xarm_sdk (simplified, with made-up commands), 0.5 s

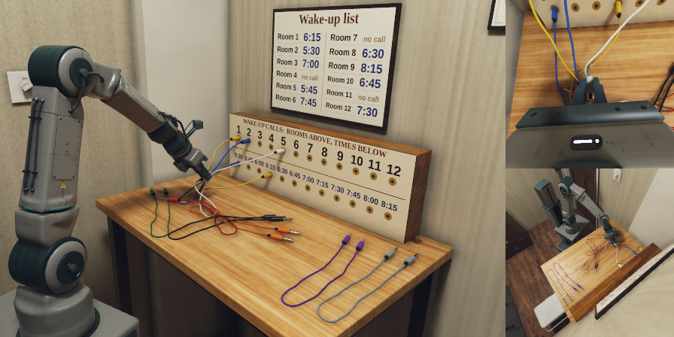R 597 -2 84, 62 -18 -76, -27 -96 0, 13. Camera -378 -719 497, 83 47 -31, 49 -87 2
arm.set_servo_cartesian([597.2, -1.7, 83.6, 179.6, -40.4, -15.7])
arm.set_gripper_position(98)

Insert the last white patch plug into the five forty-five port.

arm.set_servo_cartesian([695.9, 1.5, 73.9, 179.9, -40.4, -17.2])
arm.set_gripper_position(0)
